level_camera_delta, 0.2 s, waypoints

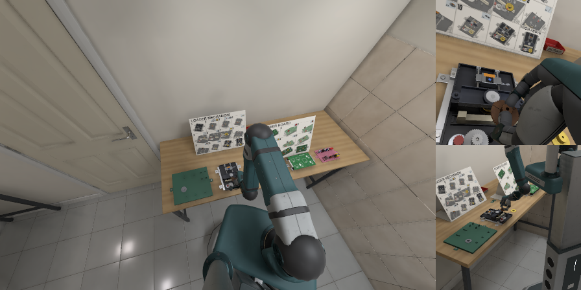R 112 941 353, -32 94 13, 23 -6 97, 2, tips 18 34 106, 18 57 108, 6 44 66. Base. Head 20 56. Camera 1004, 0 83 56, 100 0 0

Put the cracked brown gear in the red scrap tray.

R501501503500500500498t500501500i501497498m500500500 B535500518
